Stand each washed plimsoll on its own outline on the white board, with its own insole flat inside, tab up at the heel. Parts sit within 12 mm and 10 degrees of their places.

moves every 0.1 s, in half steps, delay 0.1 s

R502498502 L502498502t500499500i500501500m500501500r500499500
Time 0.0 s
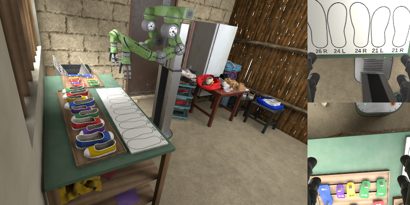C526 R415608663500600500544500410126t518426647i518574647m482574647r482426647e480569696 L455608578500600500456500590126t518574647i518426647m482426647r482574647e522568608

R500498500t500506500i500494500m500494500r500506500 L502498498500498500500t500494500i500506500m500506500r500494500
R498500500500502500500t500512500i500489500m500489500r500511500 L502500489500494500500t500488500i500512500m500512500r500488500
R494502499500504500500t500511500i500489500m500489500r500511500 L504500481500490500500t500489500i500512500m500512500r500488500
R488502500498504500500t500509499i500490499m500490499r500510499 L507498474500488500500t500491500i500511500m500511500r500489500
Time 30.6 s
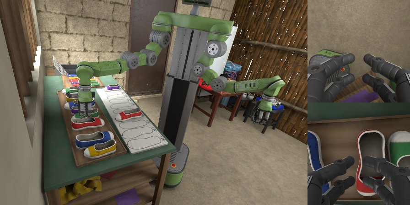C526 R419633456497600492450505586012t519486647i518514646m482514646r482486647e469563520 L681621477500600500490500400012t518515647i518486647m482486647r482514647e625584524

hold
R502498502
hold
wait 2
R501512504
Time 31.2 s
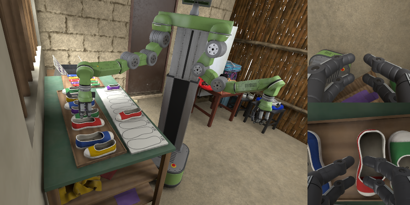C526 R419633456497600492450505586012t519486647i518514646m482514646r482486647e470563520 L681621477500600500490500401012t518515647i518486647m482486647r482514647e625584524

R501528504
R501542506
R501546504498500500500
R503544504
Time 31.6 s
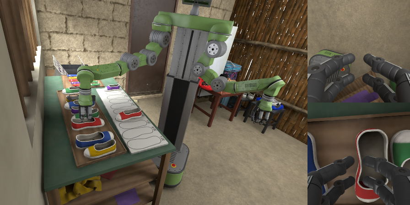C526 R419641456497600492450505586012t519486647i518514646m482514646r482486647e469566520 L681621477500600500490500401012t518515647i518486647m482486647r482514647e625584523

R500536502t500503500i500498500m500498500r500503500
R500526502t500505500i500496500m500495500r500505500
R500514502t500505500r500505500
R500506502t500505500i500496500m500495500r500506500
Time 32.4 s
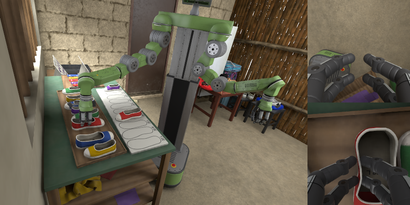C526 R419647456497600492450505586003t519490647i518509647m482510647r482492648e469568519 L681621477500600500490500401012t518515647i518486647m482486647r482514647e625584524

Rt500521490i500475485m500472485r500528483
Rt500528484i500465475m500462475r500538473
Rt500523487i500469480m500467479r500532478
R502496502m500468480r500532479
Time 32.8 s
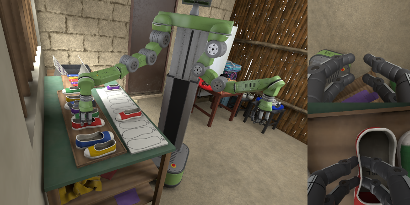C526 R419648456497600492450505586000t519494646i518507645m482507646r482495646e469568519 L681621477501600500490500401012t518515647i518486647m482486647r482514647e625584523

R502480502t500521488
R500460502
R500434502t500522487i500468479m500467479r500533478
R501418504500502500500t500523486i500467478m500465477r500534476
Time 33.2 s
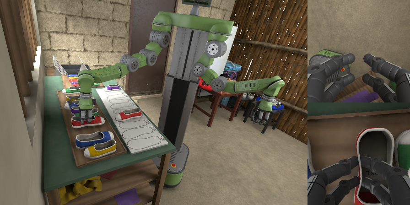C526 R419642456497600492450506586000t519494646i518507645m482507646r482495646e470568520 L681621477501600500490500401012t518515647i518486647m482486647r482514647e625584524

R507426507500508500500t500525485i500465476m500463475r500536474
R516448509502518500500
R529474513502536500500m500464475
R540490519500552500500
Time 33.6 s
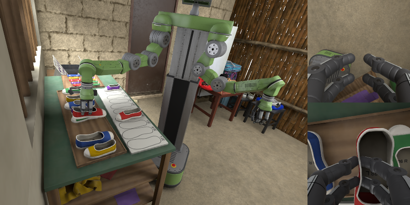C526 R422628457495600492463505593000t519494646i518507645m482507645r482495646e473566523 L681621477501600500490500401012t518515647i518486647m482486647r482514647e625584524

R552498525500564498500
R558498526500572498500
R560498527502576500500
R561500529502578500500
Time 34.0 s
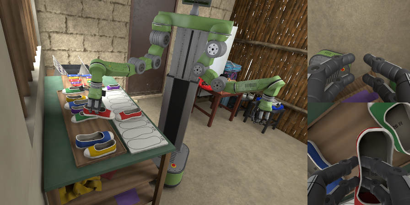C526 R434628463492600495514506599000t519494646i518507645m482507645r482495646e483574529 L681621477501600500490500401012t518515647i518486647m482486647r482514647e625584524

R560500527502578498500
R560500527502578498500
R558498526500578500500
R558500528500578500500
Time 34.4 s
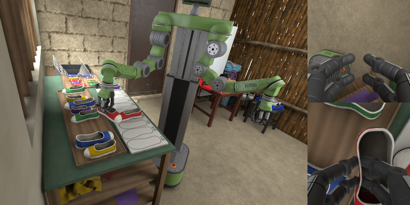C526 R447628468490600500566507575000t519494646i518507645m482507645r482495646e491580534 L681621477501600500490500401012t518515647i518486647m482486647r482514647e625584523

R560500527502578498500
R560500527502578498500
R558500528502576498500
R558500528500576498500
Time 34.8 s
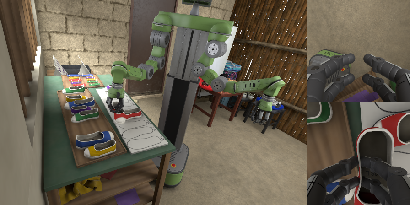C526 R460628474492600505596506527000t519494646i518507645m482507645r482495646e497584539 L681621477500600500490500401012t518515647i518486647m482486647r482514647e625584523

R558500528500578498500
R558500528502578498500e523502522
R558500528502578500500
R558500528502578500500
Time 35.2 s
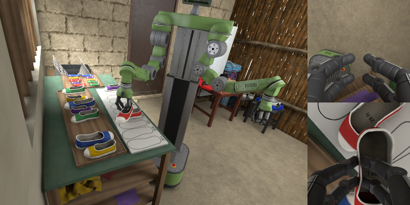C526 R473628480496600508595506470000t519494646i518507645m482507645r482495646e503586544 L681621477501600500490500401012t518515647i518486647m482486647r482514647e624583523

R558502528500576498500
R556500526500576498500
R552500525500570498500
R545500522500560500500
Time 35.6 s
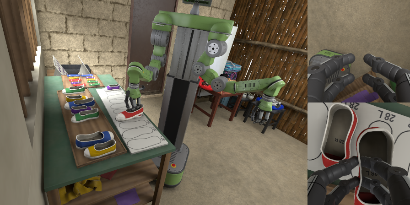C526 R485629485501600508565506424000t519494646i518507645m482507645r482495646e507588550 L681621477500600500490500401012t518515647i518486647m482486647r482514647e624583523

R532500516500542500500
R518500511500526498500
R507500505500512498500
hold
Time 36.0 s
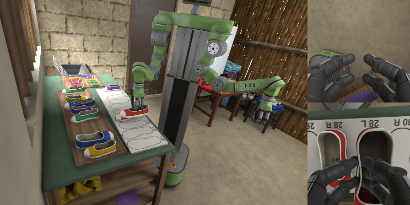C526 R490629487503600508547506412000t519494646i518507645m482507645r482495646e508588553 L681621477500600500490500401012t518515647i518486647m482486647r482514647e624583523

R498498502
hold
R501502504
R501514504500498500500
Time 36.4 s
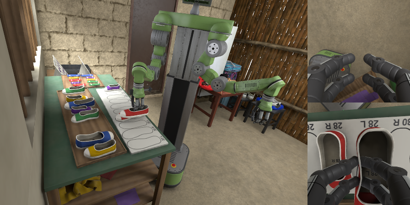C526 R490629487503600508546506412000t519494646i518507645m482507645r482495646e508588553 L681621477500600500490500401012t518515647i518486647m482486647r482514647e624583523

R498528502e501512504
R498544502500498500500e501512506
R501556504500498500500e503518507
R501554504500498500500m500463474
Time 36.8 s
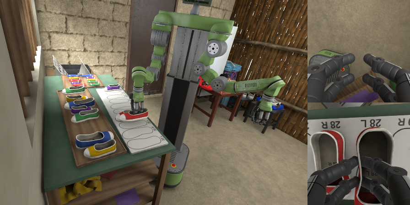C526 R490638487503600509548507412000t519494646i518507645m482507645r482495646e509592554 L681621477500600500490500401012t518515647i518486647m482486647r482514647e624584523

R498544502
R498530502
R500520502t500519489i500473483m500471482r500528482
R500512502t500507497i500490496m500489495r500511495
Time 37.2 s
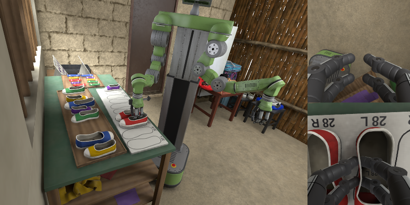C526 R490646487503600509548507413000t519494646i518507645m482507645r482495646e509596555 L681621477500600500490500401012t518515647i518486647m482486647r482514647e625584523

Rt500499500i500501500m500501500r500499500
R498502502t500499500i500501500r500499500
Rt500498500i500501500m500501500r500499500
Rt500498500i500501500m500501500r500498500
Rt500496500i500504500m500504500r500494500
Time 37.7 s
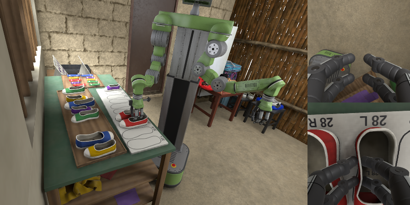C526 R490647487503600509548507413001t519492646i518509646m482510646r482492647e509596555 L681621477500600500490500401012t518515647i518486647m482486647r482514647e625584523

Rt500494500i500506500m500505500r500493500
Rt500496500i500504500
Rm500502500
Rr500499500
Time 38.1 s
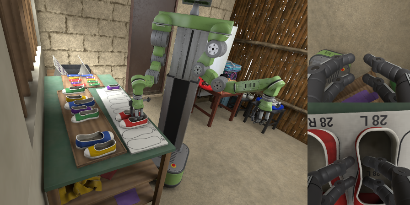C526 R490647487503600509548507413012t519486646i518514646m482514646r482486646e509596555 L681621477500600500490500401012t518515647i518486647m482486647r482514647e625584523

R499498504
hold
hold
hold
R498470502498500500500
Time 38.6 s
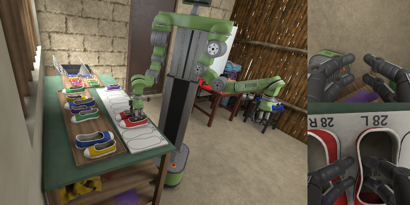C526 R490647488503600509548507413012t519486646i518514646m482514646r482485647e509596555 L681621477500600500490500401012t518515647i518486647m482486647r482514647e625584523

R496440503496498501500
R489430508494492501500
R476436513494482501500e498460513 Le500502500
R453460521494464501500
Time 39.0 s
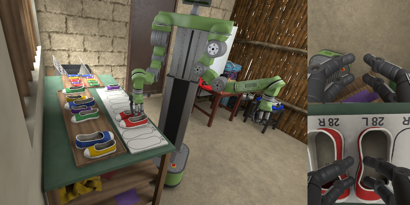C526 R488635488501600505552504415012t519486646i518514646m482514646r482485647e509590557 L681622477500600500490500401012t518515647i518486647m482486647r482514647e625584523

R432486529492448502500
R413500537494434501500
R402500541496426501500
R398500544498422500500
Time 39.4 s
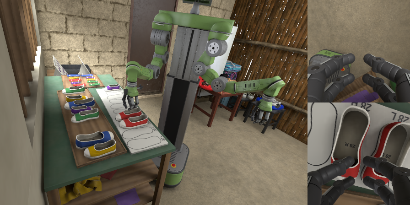C526 R475632493500600501578501437012t519486646i518514646m482514646r482485646e508588560 L681621477500600500490500401012t518515647i518486647m482486647r482514647e625584523

R398500544500420500500
R398500542502420500500
R398498542502420500500
R398498542502420498500
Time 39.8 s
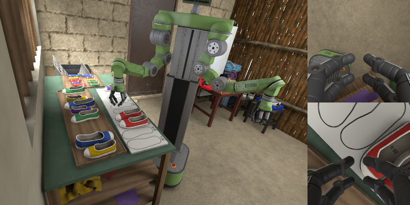C526 R451632503501600501600499498012t519486646i518514646m482514646r482485646e500582559 L681621477500600500490500401012t518515647i518486647m482486647r482514647e625584523

R398500542504420499500
R398500542504420501500
R398498542502420502500
R398498542502422502500
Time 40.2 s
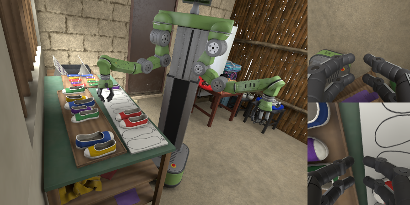C526 R429632512502600504584496554012t519486646i518514646m482514646r482485646e488576555 L681621477500600500490500401012t518515647i518486647m482486647r482514647e625584523

R400498542504422501500
R400498542504420501500
R398498542505420503500
R398500542503420504500
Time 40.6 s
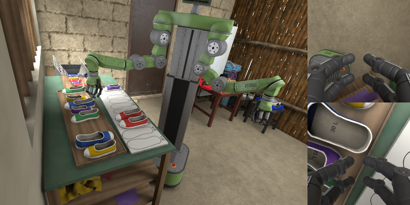C526 R407632521499600506540494592012t519486646i518514646m482514646r482485646e474570553 L681621477500600500490500401012t518515647i518486647m482486647r482514647e625584523

R400500542503420504500e437488500
R400498542503420506500
R402498539501422506500
R409496536501428506500
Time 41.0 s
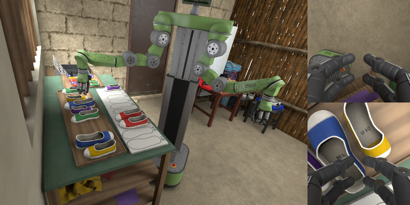C526 R385632530494600507482492598012t519486646i518514646m482514646r482485646e459566554 L681621477501600500490500401012t518515647i518486647m482486647r482514647e625584523

R422498531501438504500
R445498523501456504500
R468498512501472504500
R487500505
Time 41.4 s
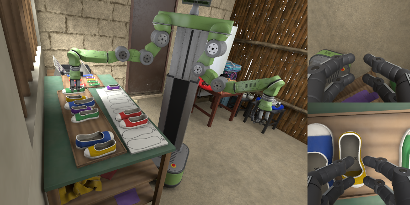C526 R371633536491599504448492585012t519486646i518514646m482514646r482485646e451561555 L681621477501600500490500401012t518515647i518486647m482486647r482514647e625584523

R498498500498496502500
hold
hold
Re500528498
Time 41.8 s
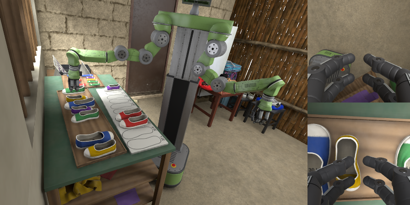C526 R370633536489599503443491581012t519486646i518514646m482514646r482485647e450561556 L681621477501600500490500401012t518515647i518486647m482486647r482514647e625584523

hold
R502506502500502500500
R502520502500504500500
R502534502500504500500
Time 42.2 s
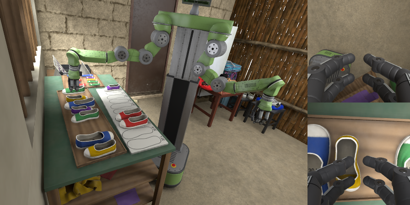C526 R370634536489599503444491582012t519486646i518514646m482514646r482485646e450563556 L681621477501600500490500401012t518515647i518486647m482486647r482514647e625584523

R502546502500504500500
R504548501500504500500
R502542502
R500530502t500504500i500496500m500496500r500505500
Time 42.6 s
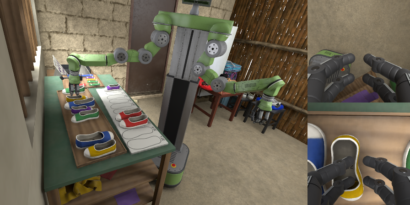C526 R370644536490599504446491584012t519486646i518514646m482514646r482485646e449566555 L681621477501600500490500401012t518515647i518486647m482486647r482514647e625584523

R502520502
R502512502t500504500r500505500
Rt500504500i500496500m500496500r500505500
Rt500504500i500496500m500496500r500505500
